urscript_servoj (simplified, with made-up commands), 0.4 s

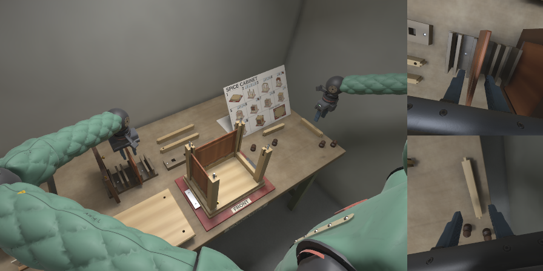R joints 96 84 -123 101 85 -63 -162, 599 -676 111, 0 0 -100, 1 -100 0, 46. L joints 99 42 -123 91 97 -62 46, 840 290 166, 0 0 -100, -1 100 0, 36. Torso joints 733. Base. Camera 128 362 998, 57 -36 -74, -53 -85 1
right: servoj([1.6794, 1.4728, -2.1493, 1.7715, 1.4763, -1.1015, -2.8322])
right: rq_move(148)
left: servoj([1.7193, 0.7373, -2.1459, 1.5848, 1.6851, -1.0885, 0.7966])
left: rq_move(173)
set_torso([0.733])
set_base([0.000, 0.000, 0.0000])

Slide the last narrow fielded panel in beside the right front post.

right: servoj([1.6759, 1.4700, -2.1518, 1.7682, 1.4767, -1.0948, -2.8324])
left: servoj([1.6821, 0.7311, -2.1393, 1.5671, 1.6663, -1.0673, 0.7958])
set_torso([0.736])
set_base([0.000, 0.000, 0.0002])
